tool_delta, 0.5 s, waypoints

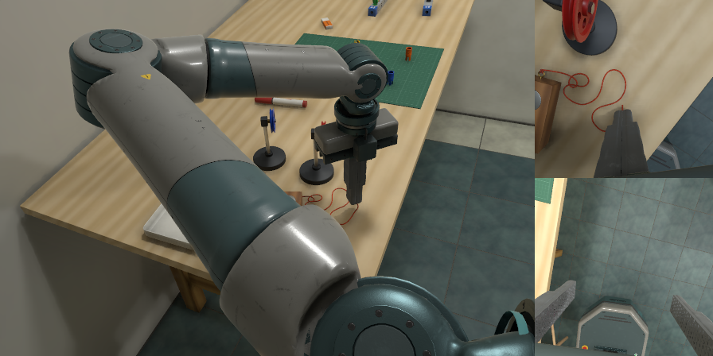R 484 326 681, 0 100 0, 94 0 -34, 128. L 95 621 601, 0 100 0, 96 0 29, 0. Camera 660, -7 68 73, 99 11 0

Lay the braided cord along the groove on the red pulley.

R500500500500500500500 L530489352500506525501
